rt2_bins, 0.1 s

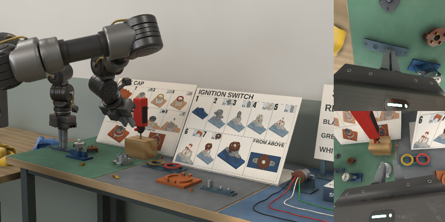R 574 -227 158, 71 15 -69, 21 -98 0, 21. L 572 135 27, -1 0 -100, 4 -100 0, 2. Base. Camera -707 -1482 491, 75 64 -16, 65 -76 1

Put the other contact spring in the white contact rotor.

0 128 128 128 128 128 128 207 126 126 137 128 128 128 254 128 128 128
